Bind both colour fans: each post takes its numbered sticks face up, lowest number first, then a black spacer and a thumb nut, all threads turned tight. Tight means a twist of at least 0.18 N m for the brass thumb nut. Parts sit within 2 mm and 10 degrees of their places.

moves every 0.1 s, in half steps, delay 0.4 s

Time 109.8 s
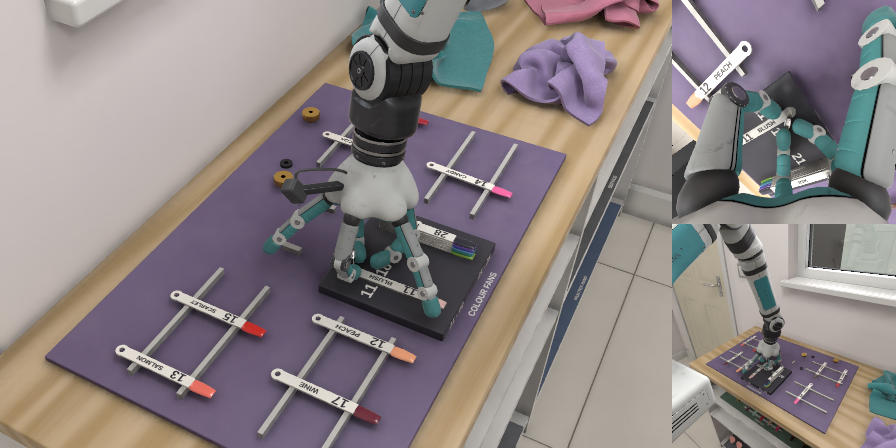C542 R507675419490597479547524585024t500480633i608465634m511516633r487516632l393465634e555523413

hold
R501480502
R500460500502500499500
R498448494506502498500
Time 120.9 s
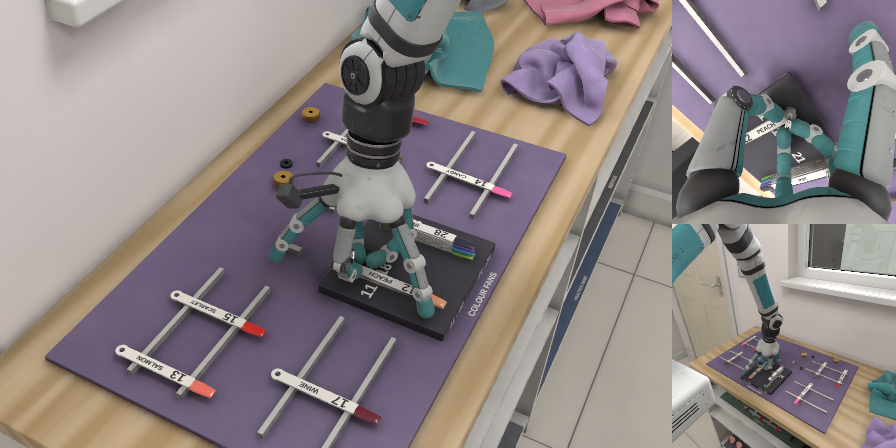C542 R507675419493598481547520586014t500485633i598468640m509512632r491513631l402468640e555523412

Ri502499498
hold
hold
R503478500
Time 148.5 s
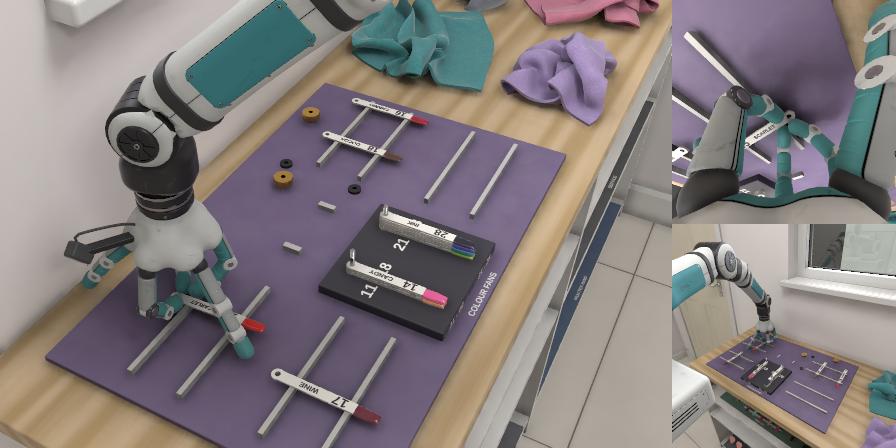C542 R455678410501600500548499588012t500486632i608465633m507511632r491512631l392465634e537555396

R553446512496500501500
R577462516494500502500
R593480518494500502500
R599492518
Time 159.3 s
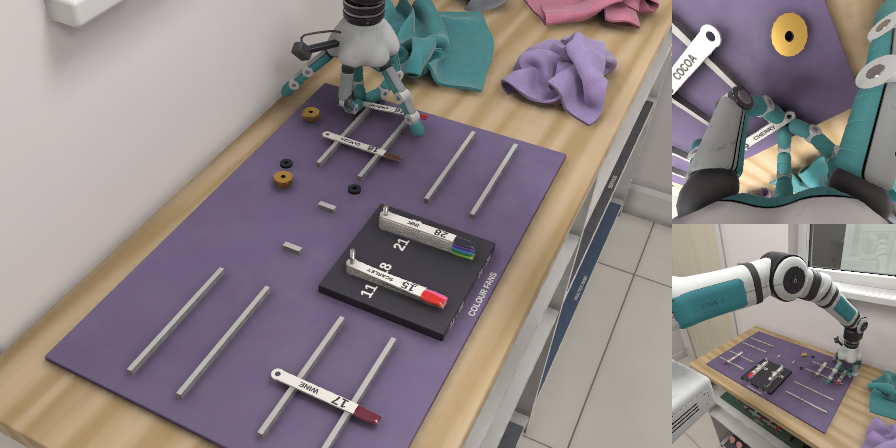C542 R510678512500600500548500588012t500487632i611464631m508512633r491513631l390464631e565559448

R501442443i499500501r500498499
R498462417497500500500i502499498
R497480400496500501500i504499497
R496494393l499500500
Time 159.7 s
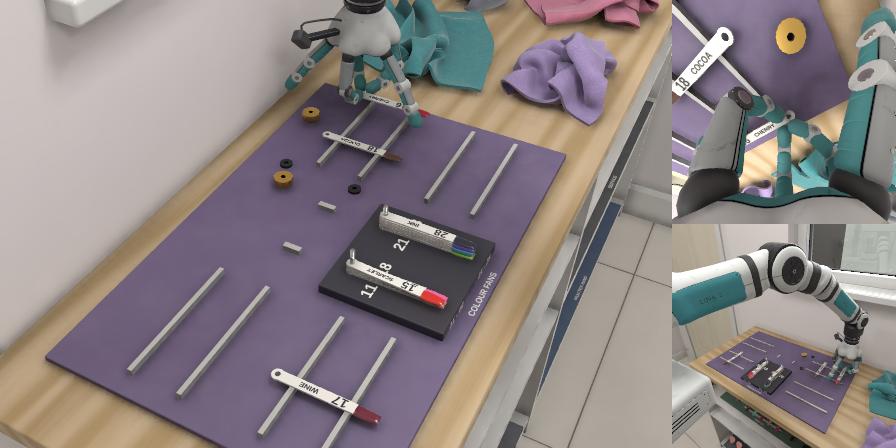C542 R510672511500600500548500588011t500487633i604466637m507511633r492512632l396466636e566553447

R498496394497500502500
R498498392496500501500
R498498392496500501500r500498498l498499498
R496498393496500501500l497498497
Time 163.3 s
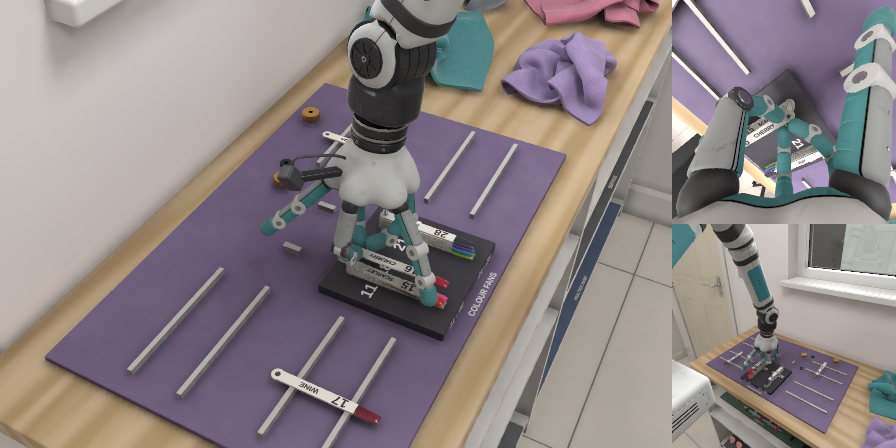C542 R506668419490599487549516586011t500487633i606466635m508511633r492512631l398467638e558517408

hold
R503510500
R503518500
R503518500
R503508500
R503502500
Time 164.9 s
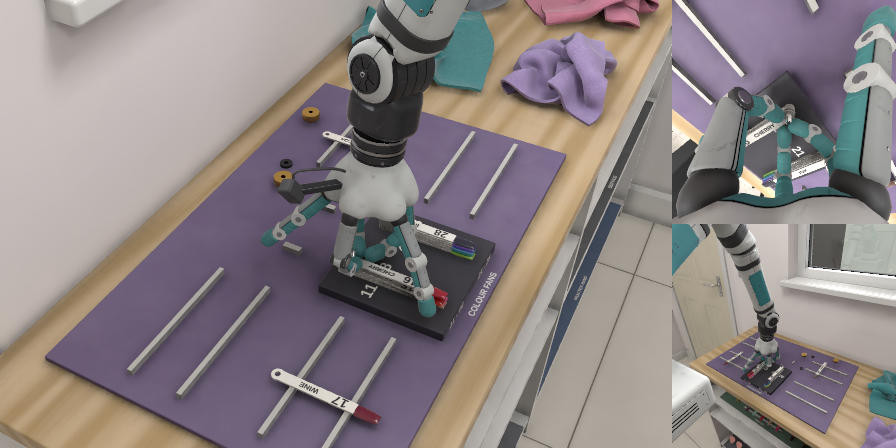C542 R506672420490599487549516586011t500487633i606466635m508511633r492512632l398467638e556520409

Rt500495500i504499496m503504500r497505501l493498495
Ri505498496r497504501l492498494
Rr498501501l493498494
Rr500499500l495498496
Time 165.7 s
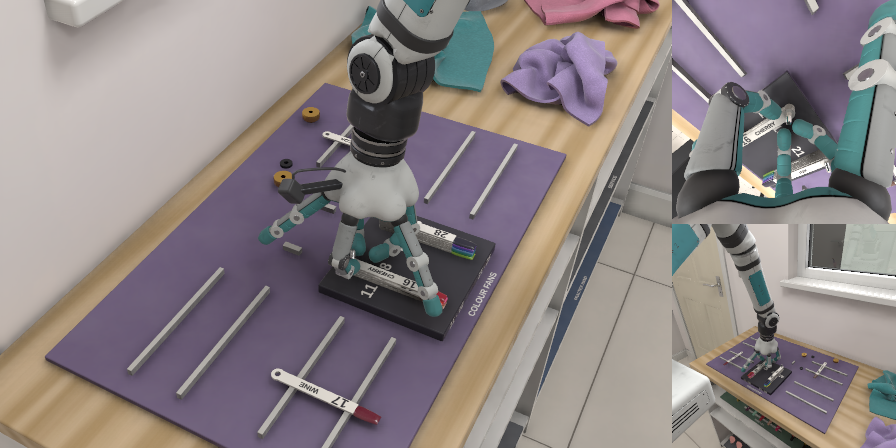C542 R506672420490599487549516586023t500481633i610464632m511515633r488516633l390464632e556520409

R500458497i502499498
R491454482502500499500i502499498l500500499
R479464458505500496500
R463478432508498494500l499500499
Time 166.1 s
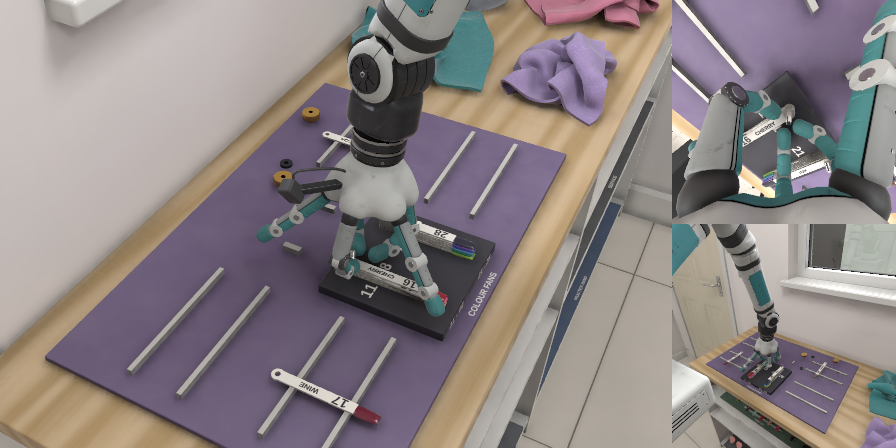C542 R507672419490599487549516586022t500481633i611464631m511516633r489515632l388463630e556520409

R453490412508498494500l496499496
R448496403508498494500l496499496
R450500402505500493500
R452508405506500495500
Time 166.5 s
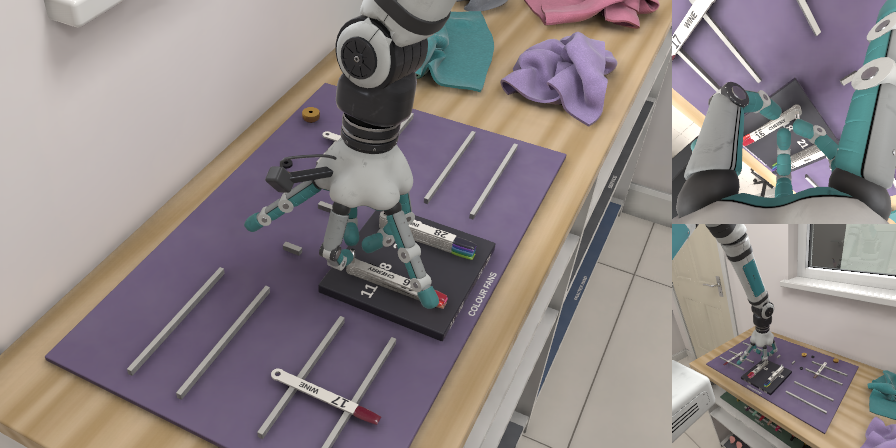C542 R503664414491599490549513586022t500481633i613463629m511516633r489515632l390464632e559515404

R457516414506498495500l496499496
R468530438506498495500l496499496
R483540465505500496500
R494536487503500498500
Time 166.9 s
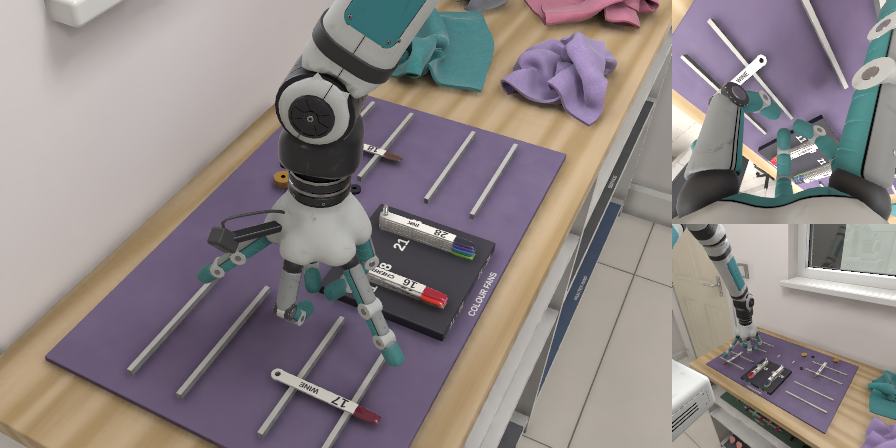C542 R492664393497600495549506587022t500481633i613463629m511516633r489515632l390464631e554517391

R499524496
R503510500
hold
R501498502
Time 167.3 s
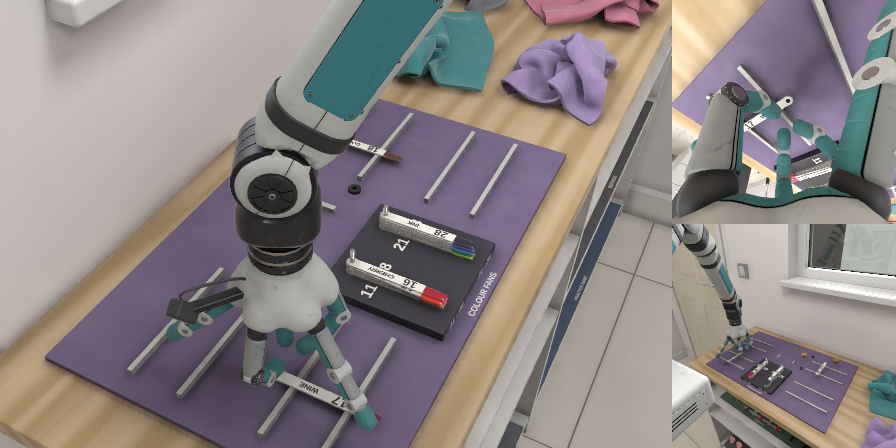C542 R486671382500600500548500588022t500481633i613463629m511516633r489515632l389464631e547525382

hold
hold
hold
hold
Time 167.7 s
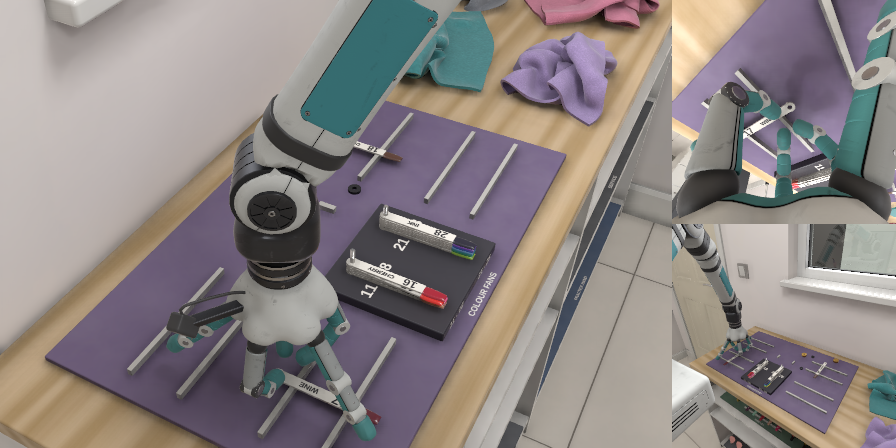C542 R486673381500600500548499588022t500481633i613463629m511516633r489515632l389464631e546528381

R503512500
R500524500
R500526500
R501516502
R501506502
Rr500501501
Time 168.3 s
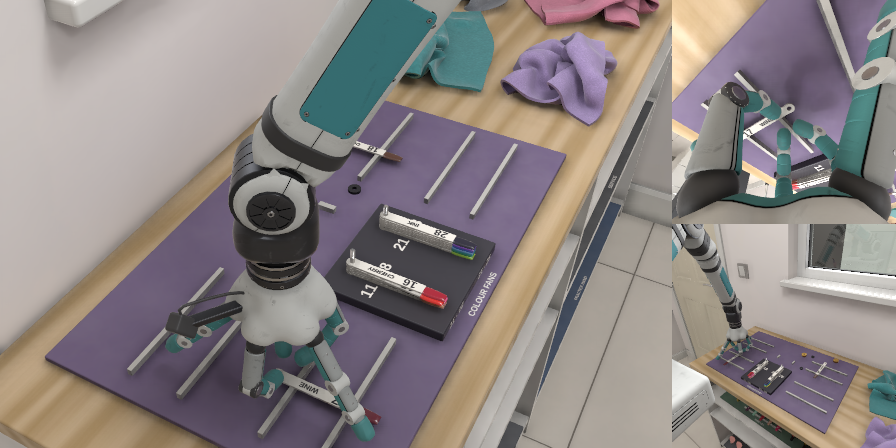C542 R486674381500600500548500588022t500481633i613463629m511516633r489515632l389464631e545528381

Rr500502502
hold
R503502500t500502499m499498499r500501502l498499498
Rt500506500m497495500r502498502
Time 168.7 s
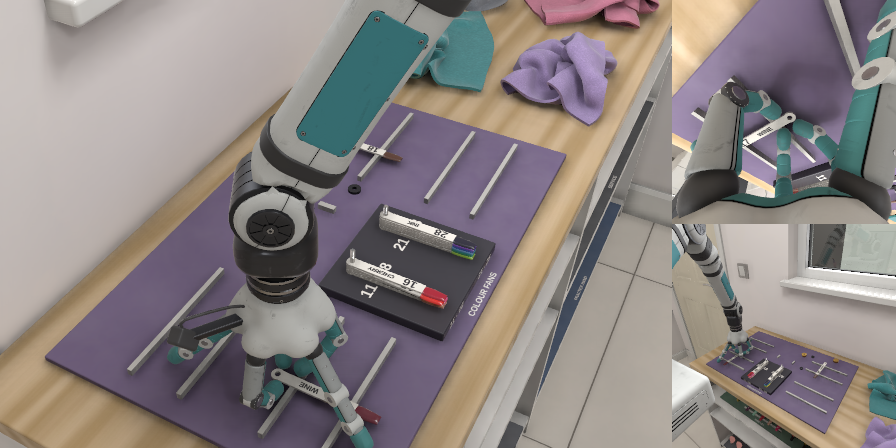C542 R486678381501600500548499588022t500481633i613463629m511516633r489515631l389464631e544531381

hold
Rt500505500m497496500r502498502
Rt500505500m496495500r502498502
Rt500501499m499499499r499501501
Rt500503497i498501502m499497497r500499500l501500501
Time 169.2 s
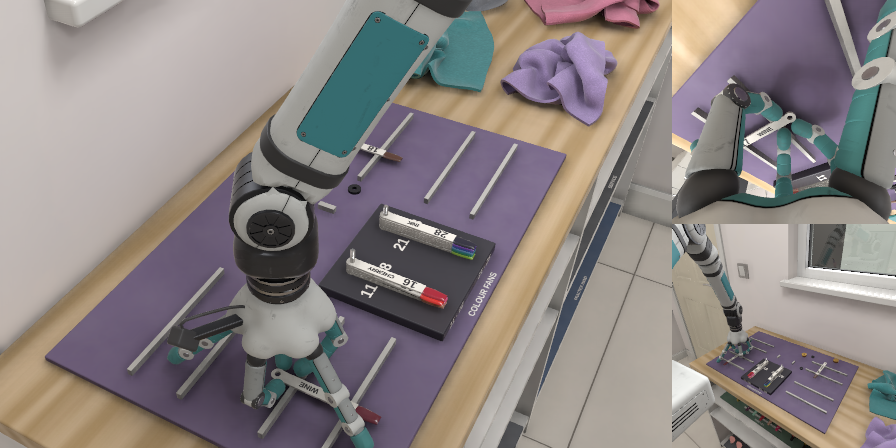C542 R486678381501600500548499588016t500485633i613463629m510513633r490514631l389464631e543531381

Ri495502505m499497496l503501503
Rt500504497i494502506r501498500l505502504
R503496500t500503498i494502505l505502504
R501486502
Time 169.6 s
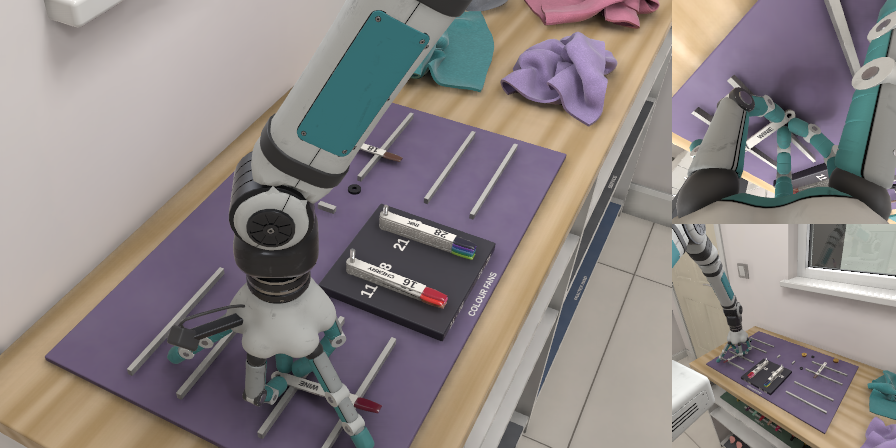C542 R486678381501600500548499588012t500487634i613463629m507511634r491513631l388464630e544531381

R502466503497500502500i498500502l506502504
R506444508495500504500r501498499l506502504
R517436525495500504500m499497499l506502504
R527442543496500501500l505501503
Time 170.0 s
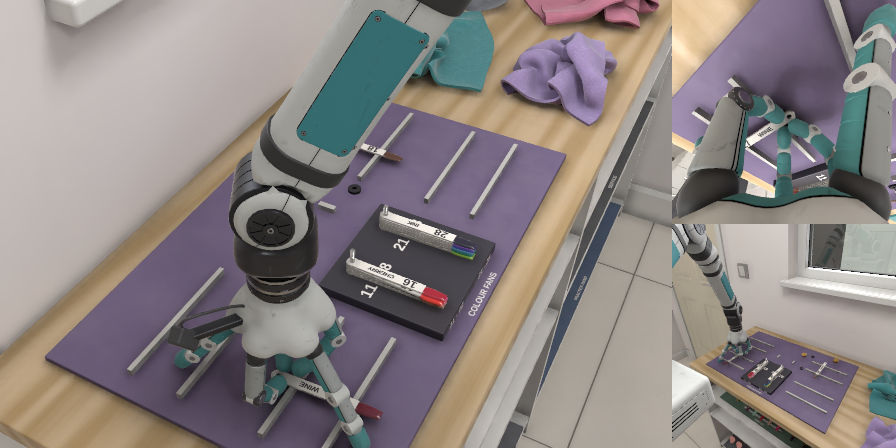C542 R486678381501600500548499588011t500487632i605466636m507511633r491513632l394466635e544531381

R538460567496500501500t500503499i499501500l503501502
R545480582494500502500
R551492590494500502500i498501502r500498498
R551496590496500501500i495502503
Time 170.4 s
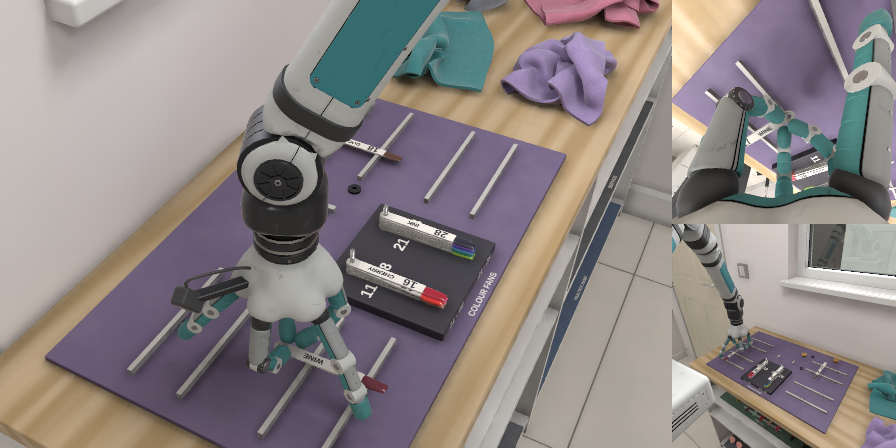C542 R488667385498600498548503588011t500488632i604466637m507511633r491512632l400467639e548523383

R550498585497500502500
R545500579495500504500i501499499
R537502562
R526504546497500502500
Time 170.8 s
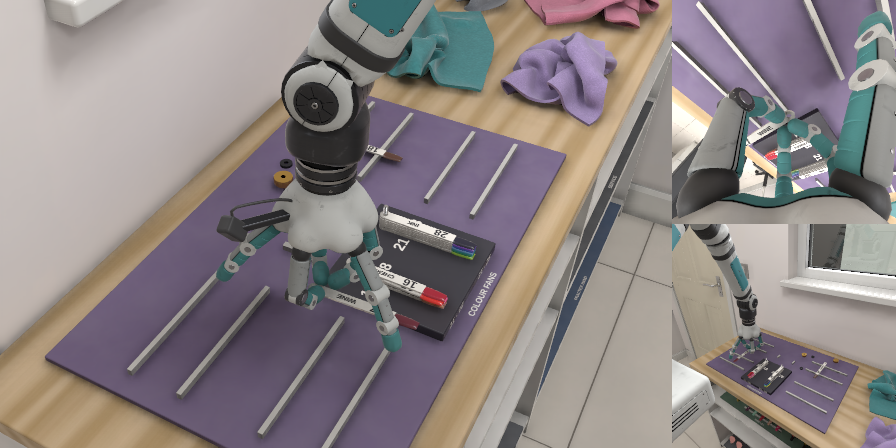C542 R498663404497600493547508588010t500488633i603467638m507511633r491512631l402468640e556516396

R518508526
R511508514
R504504505
hold
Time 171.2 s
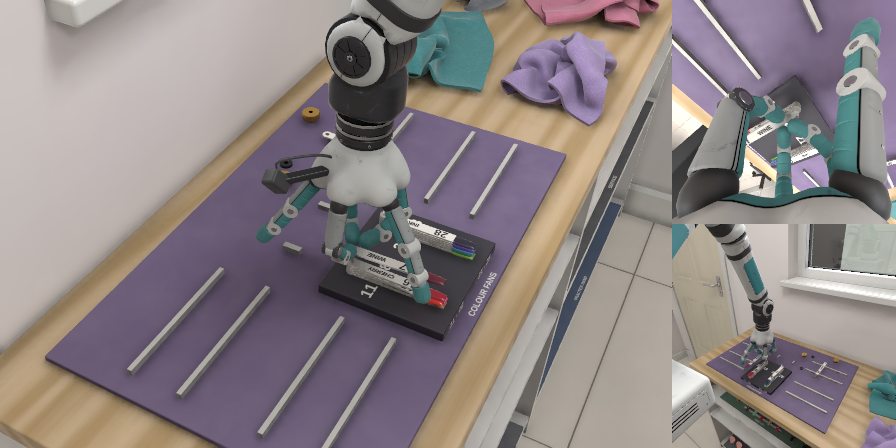C542 R505664417495599490547511588010t500488633i600467640m507510633r491512631l402468641e559515404

R503500500
hold
hold
hold
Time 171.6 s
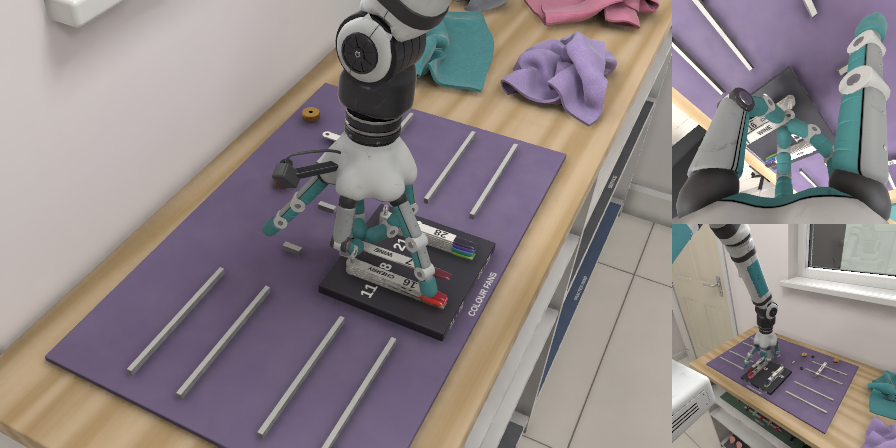C542 R507665419494599490547512587010t500488633i602466638m507510633r491512631l402468641e559515407

R501502502497502500500
R500508503497504500500
R501510502497504500500t500503497m501498499r500498500
R501508502
R503506500
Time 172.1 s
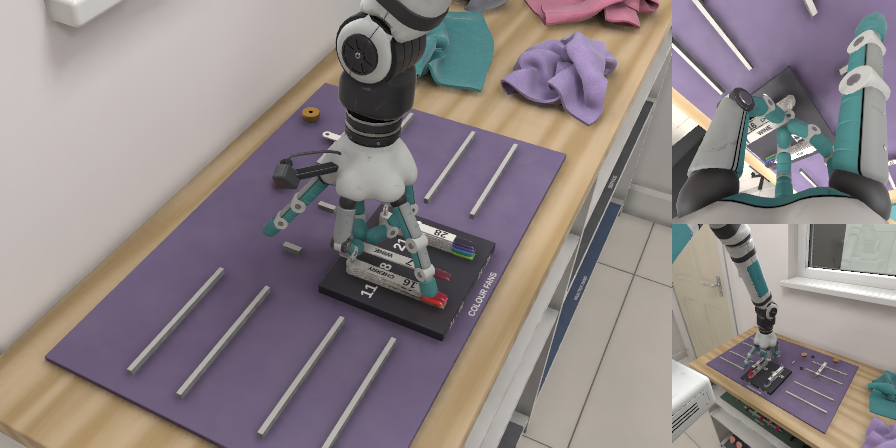C542 R507665419495599490547512587010t500488633i602466638m507510633r491512631l402468641e559515407

R503506500
Rm498498498r500499500
R501500502
hold
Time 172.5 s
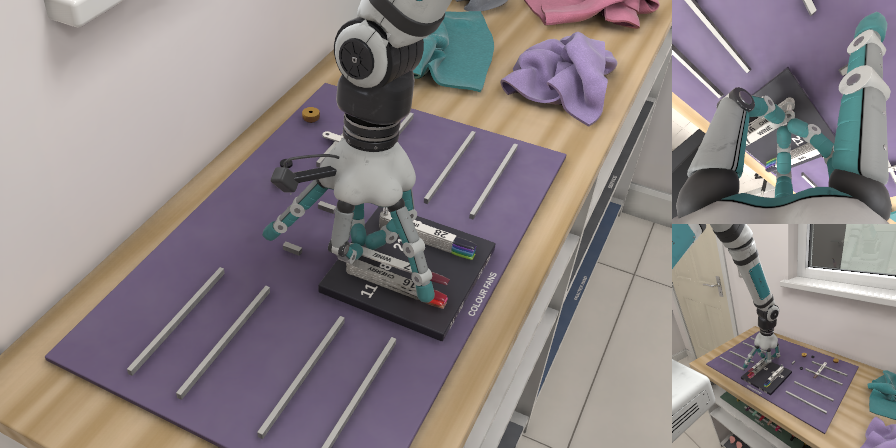C542 R506668420495599488549513586010t500488633i602466638m507510633r491512631l402468641e558517408

hold
R503508500
R503516500t500501500
R502516499
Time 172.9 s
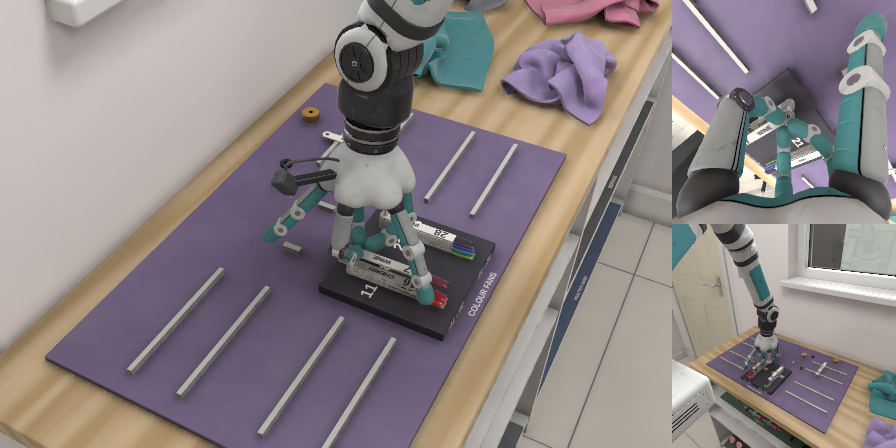C542 R506669420495599488549513586009t500489632i602466638m507510632r491512632l402468641e557518408

R500508500t500500501r501500500
Ri503499498m500499500l498500499
Ri504499497l497499499
R503500500m500498500l497499498
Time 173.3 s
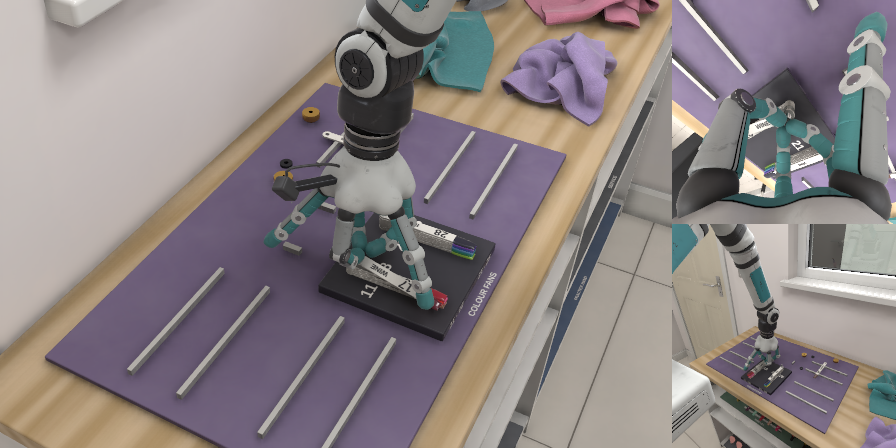C542 R507671420495599488549513586006t500491630i602466638m506509631r491511632l402468641e556519408

hold
Rl496498496
R501498502500494500500
R501498502500488500500
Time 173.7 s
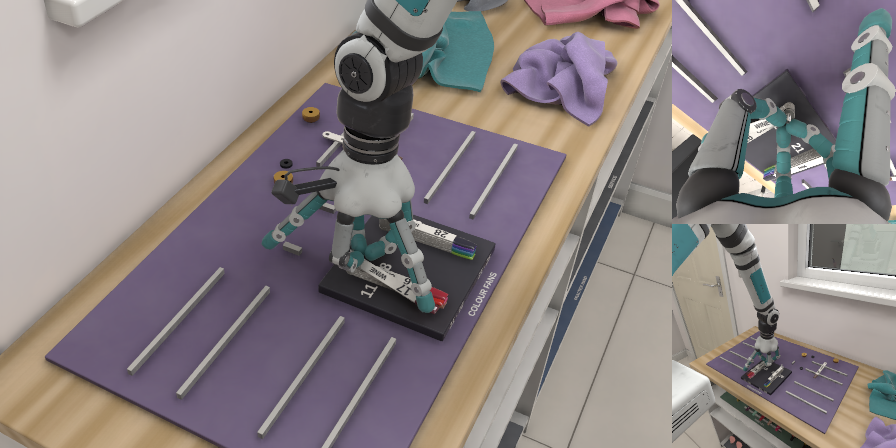C542 R506672420495599488549513586007t500491631i605466636m506509632r491511632l398467639e556520408

R501498502500484500500
R501498502500484500500t500501500
R501498502500486500500
R501498502500486500500
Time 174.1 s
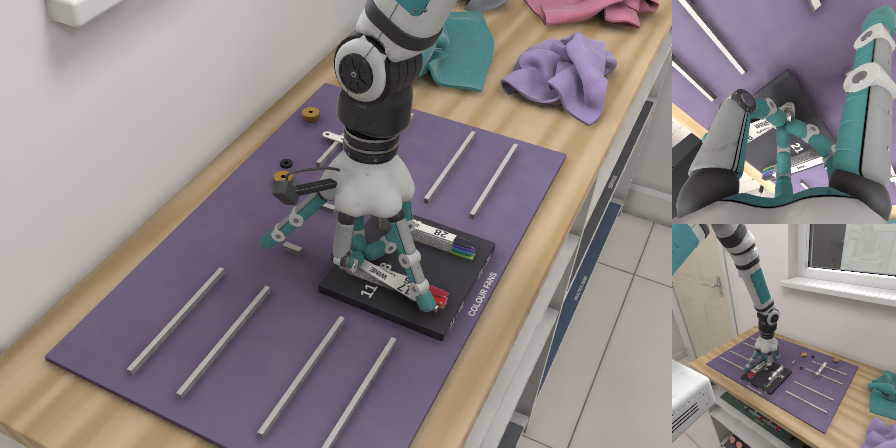C542 R507672420495599488547513587007t500491631i606465636m506509632r491511632l400467640e556520408

hold
hold
hold
Ri501500499l494499496
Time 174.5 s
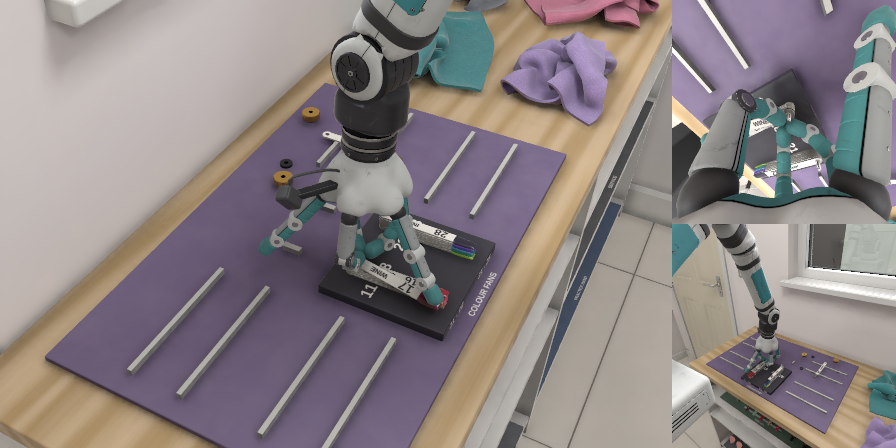C542 R507671420497599488537513592006t500491631i606465636m505509632r491511632l399467639e556521409

Rt500497501i503499498m502500500r500501500l494498495
Rt500493501i504499497m504504500r498503500l495499496
Rt500490501m506506500r497504500l490497491
Ri505499496m505506501r498504501l491497492
Rl491497492
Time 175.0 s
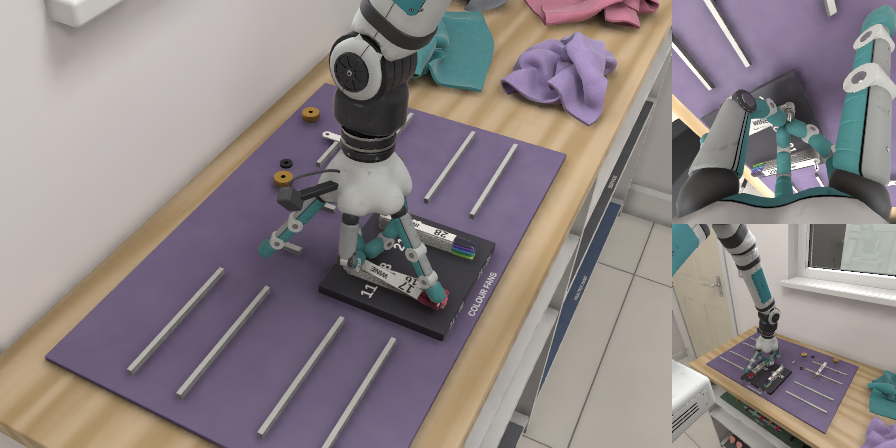C542 R507671420497599488535513593006t500491631i605466636m505509632r491511632l398467638e555521409

Ri504499496
hold
hold
R503498500
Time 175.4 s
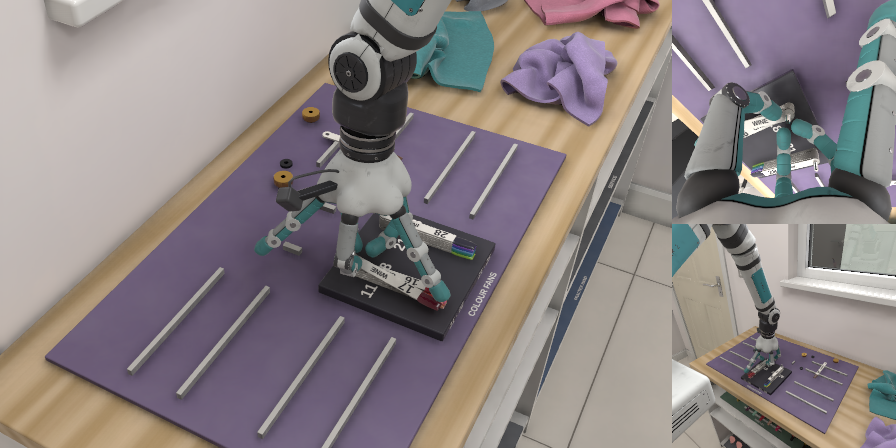C542 R506672420497599488535513593021t500482632i610464632m511515632r489515632l392465633e555521409

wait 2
R504484499504498499500t500498500m501502500r499501500
R506468495509496498500t500494500m503504500r497504500
R511464491512494498500t500491500m505507500r495507500
R514474489510494497500t500490500m506508500r494508500
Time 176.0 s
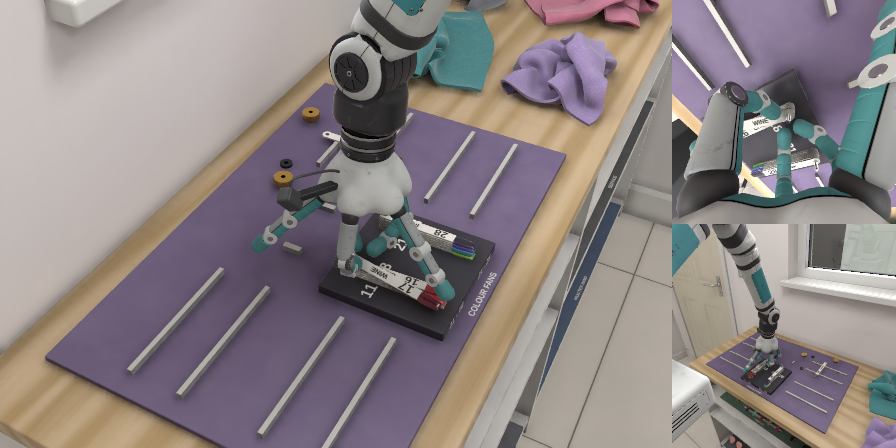C542 R507672420497599488535513593022t500481632i613464629m511516633r489516633l388464630e555521409

R513490490512496496500
R509502493512496496500
hold
hold
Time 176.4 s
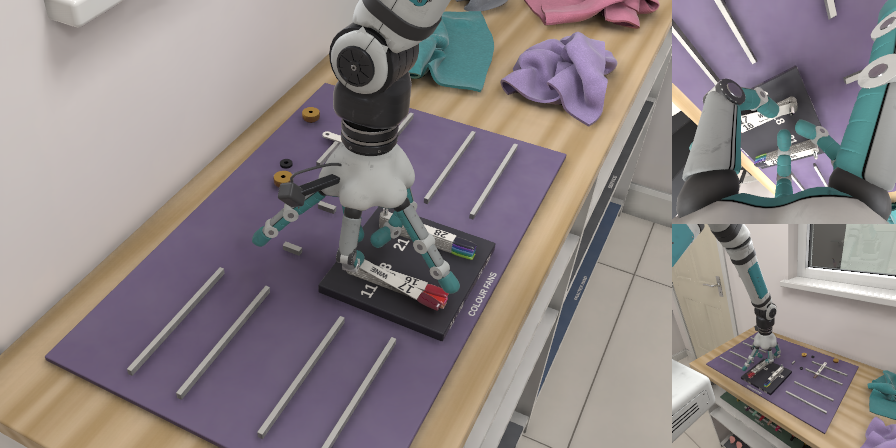C542 R508667419498600493532507594031t500476632i613464629m514519633r487519633l388464630e558516405

hold
hold
hold
hold
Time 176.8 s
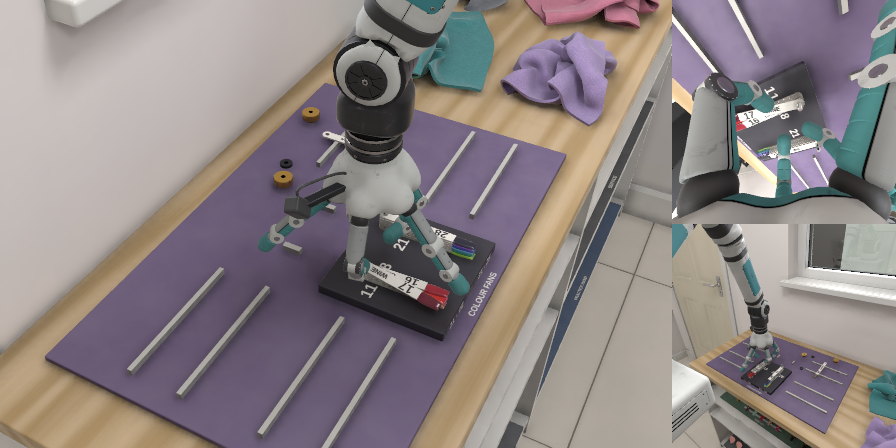C542 R509666417500600500530500596045t500469632i613464629m518525633r482525633l388464630e558515402

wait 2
R503502500
R503514500
R503528500
R501532502
R501530502
R503522500
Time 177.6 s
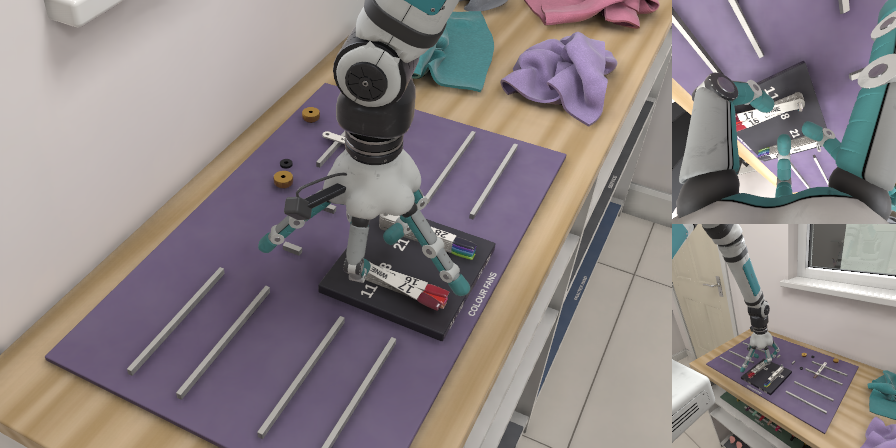C542 R509667418501600500530500595046t500469632i613464629m518525633r482525633l388464630e558515402

R503516500
hold
hold
hold
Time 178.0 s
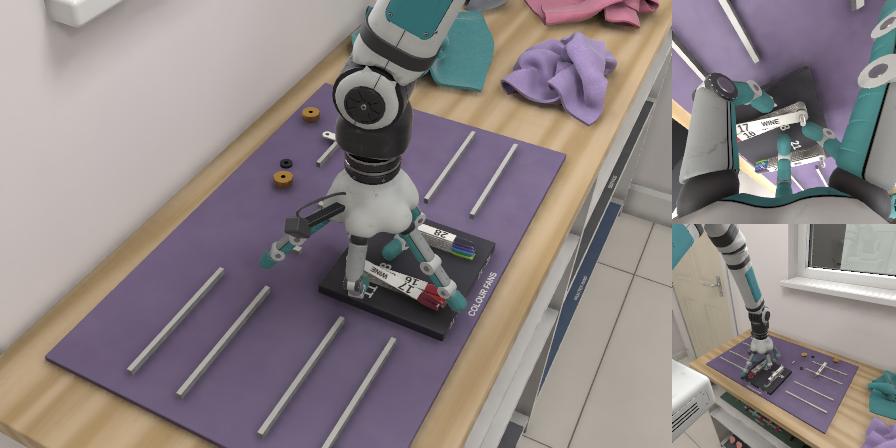C542 R509674418501600500530500595046t500469632i613464629m518525633r482525633l388464630e554520403

hold
R503500500500502500500t500502500m498497500r502497500
R503500500500506500500t500506500m496494500r504494500
R504498502501510502500t500509500m494492500r506492500
R506498501501510502500t500509500m493491500r506491500
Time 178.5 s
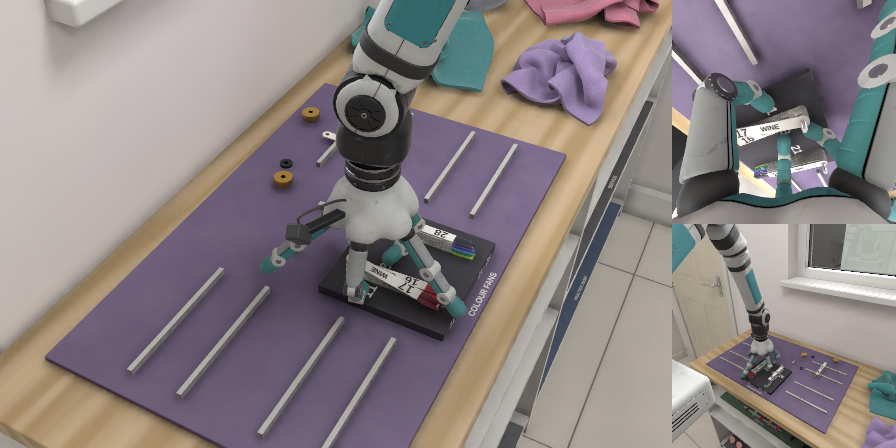C542 R509675418501600500530500595046t500469632i613464629m518525633r482525633l388464630e553521404

R507498499500508500500t500505500m497495499r503496499
R509498498500508500500t500504500m497496499r503496499
R509498498500508500500t500504500
R509498498500510500500t500500499m499499500r500499500l499500499
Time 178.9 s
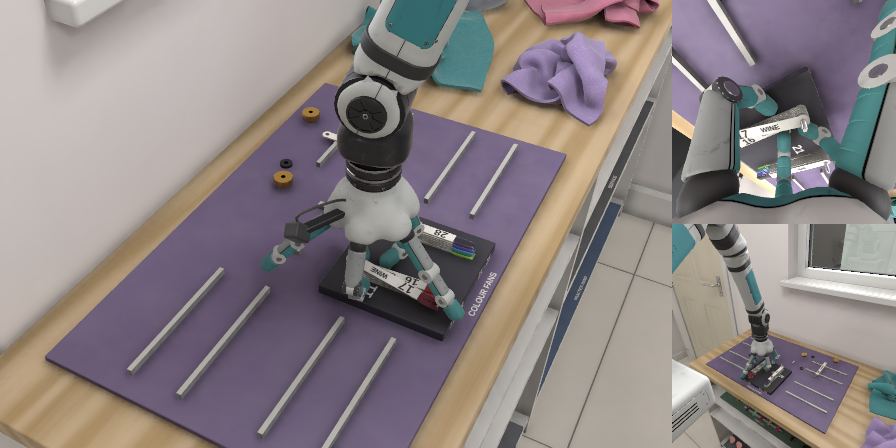C542 R509675418500600500535500594031t500476633i613464629m514519633r486519633l388464630e553521403

R509498498500510500500t500502499i498500502m498497499r502498499l501500500
R510498497500508500500t500499500i500499500m500501500r500500501l499500499
R513498494498508501500t500502499i499500501m499499499r501499499
R513498494498508501500t500504498i496501504m498498498r502498498l500500499
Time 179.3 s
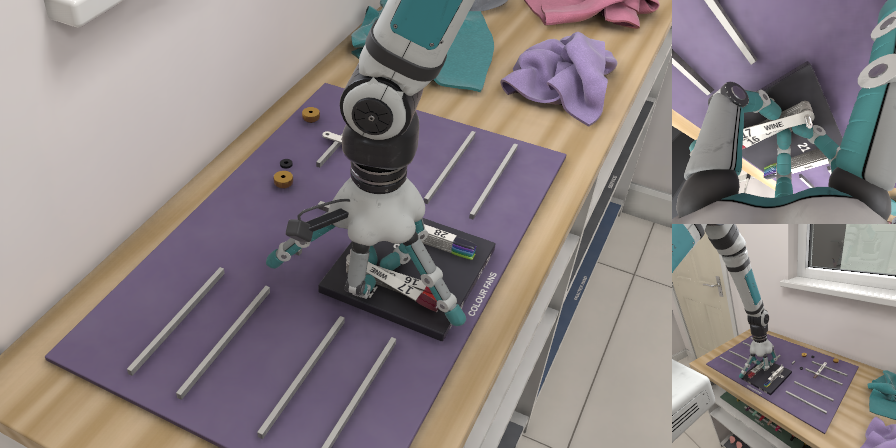C542 R511675417500600500540499592020t500481633i613464629m511514632r490514632l388464630e553521403

R509498498500506500500t500505497i494502505m497496497r502496497l504501503
Rt500504498i494502505m498497498r502497498l506502505
R503498500t500498502i503499497m501502502r499502502l494498494
Rt500499501i504499496m501501501r499501501l492497493
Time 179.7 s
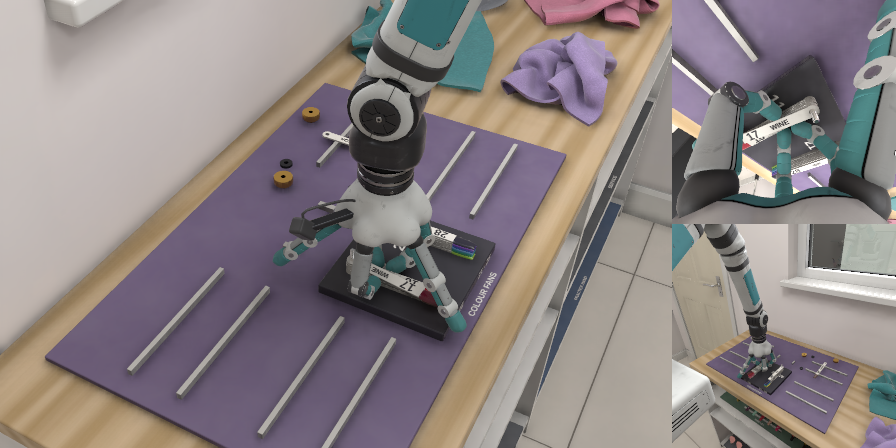C542 R513675416500600500546500589018t500482632i612463630m510514632r490513632l390464632e554520403

Rt500501500i499501501m500499500r500499500l494498495
Rt500503499i494502505m499497499r501498499l501500501
Rt500499501i503499498m501501501r499501501l496499496
R510498497t500498502l496499497
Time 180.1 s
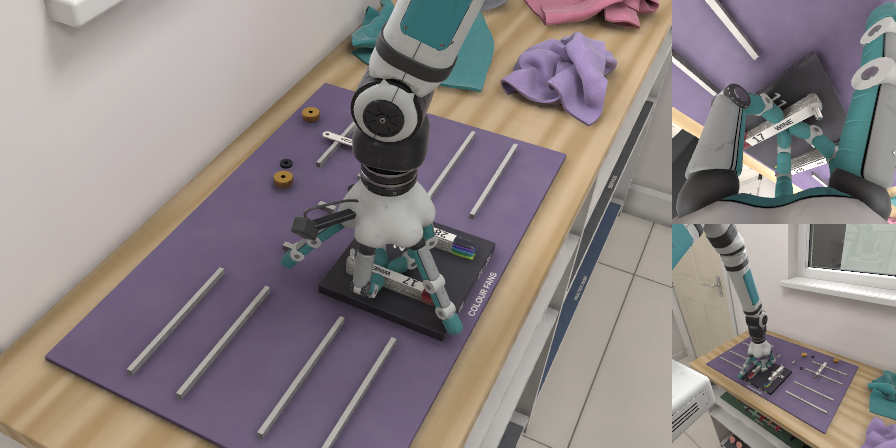C542 R513675416500600500548500588014t500484631i609464633m508512631r492512631l395466636e554520403

R519498492t500498502m502503502r498502502
R524498488m501501501r499501501l496499496
R524498488l497499497
R524498488
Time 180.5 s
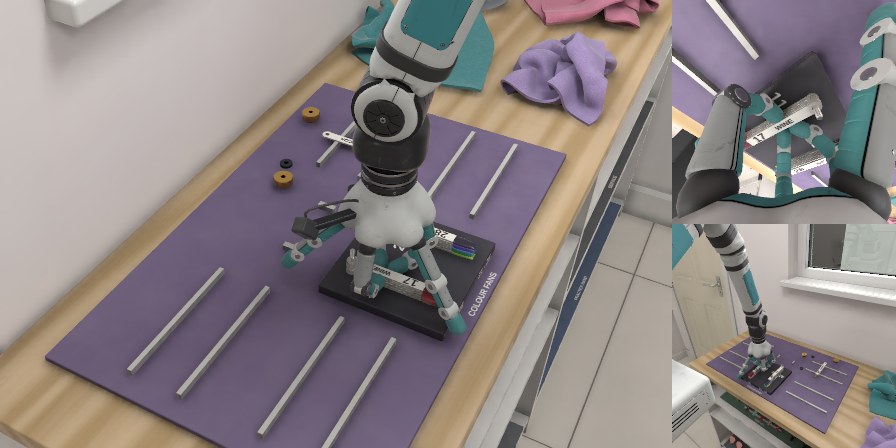C542 R513675416500600500548500588014t500484631i609464632m509512632r491512632l393465634e554520403

R524498488
R522500490
R519500492
R513498494
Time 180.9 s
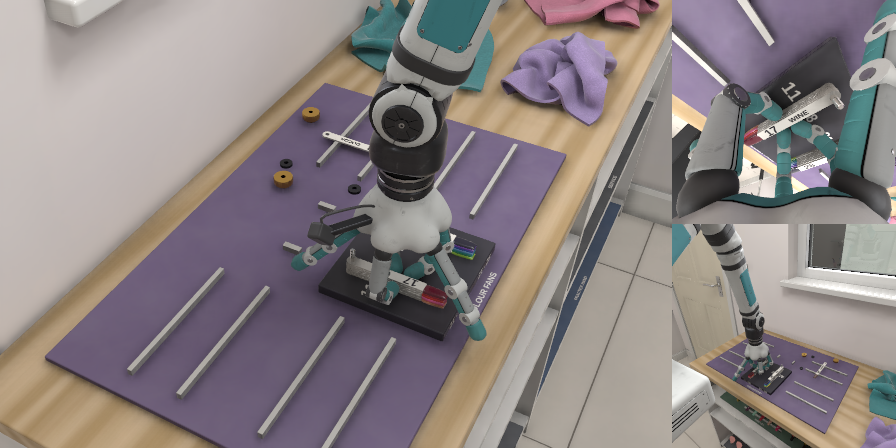C542 R518675413500600500548500588018t500483633i612464630m510514633r490513633l388464630e555518402

hold
hold
hold
Rt500497500m502503500r498503500
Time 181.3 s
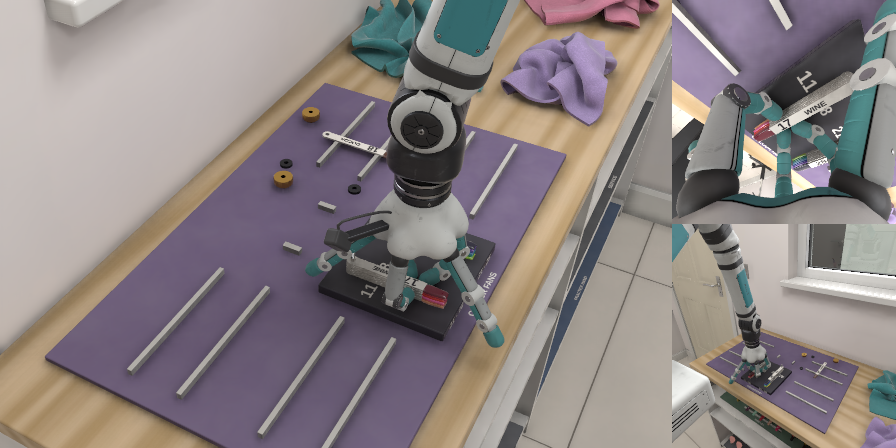C542 R522675411500600500548500588018t500483633i612464630m510514633r490513633l388464629e556517401

Rt500496500r498504500
Rm502503500r498503500
hold
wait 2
R501490502
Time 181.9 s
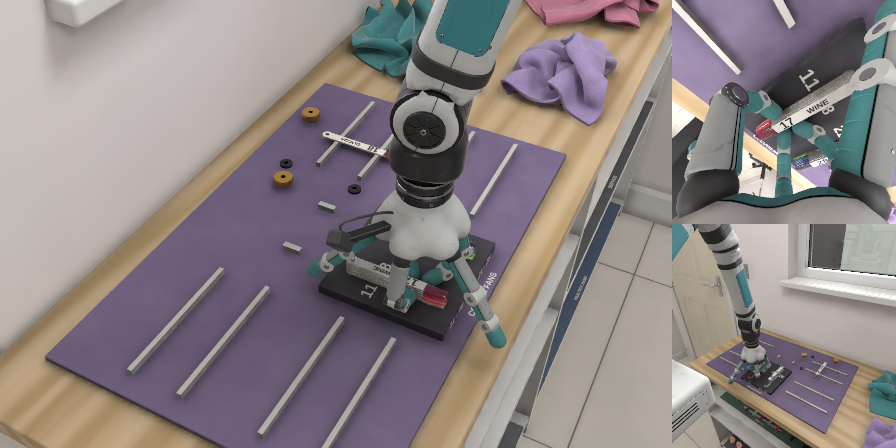C542 R522675411500600500548500588022t500481633i612464630m511515633r489515633l388464629e556517401

R501476502
R503462500
R503452500
R503450500
R501458502
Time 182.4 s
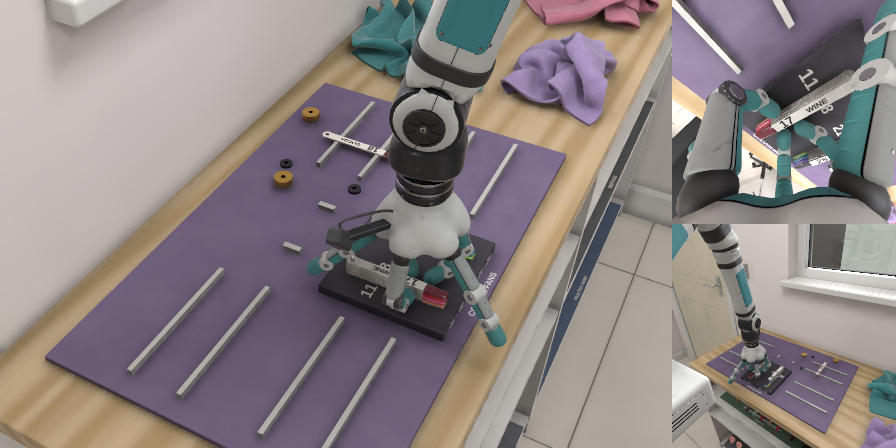C542 R522674411500600500548500588025t500479633i612464630m512517633r488517633l388464629e556516401

R503472500
hold
hold
hold
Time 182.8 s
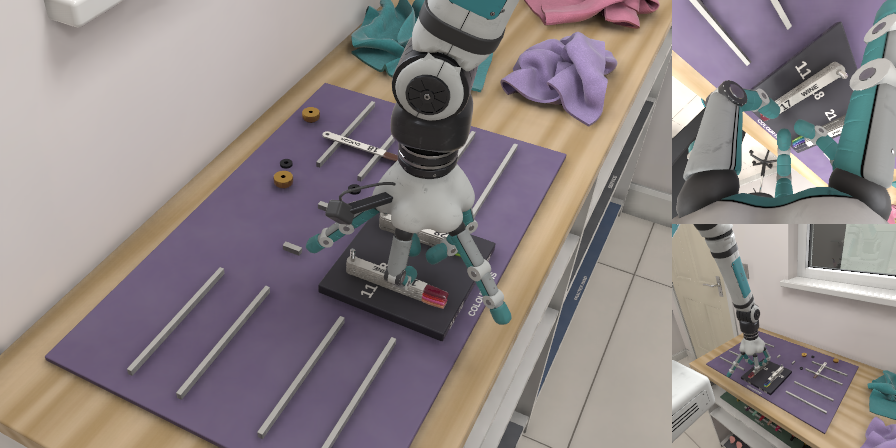C542 R522664411500600500548500588026t500479633i612464630m512517633r488517633l388464629e562510399

hold
R498498520t500502500m499499500r501499500
R490498542
R482498568
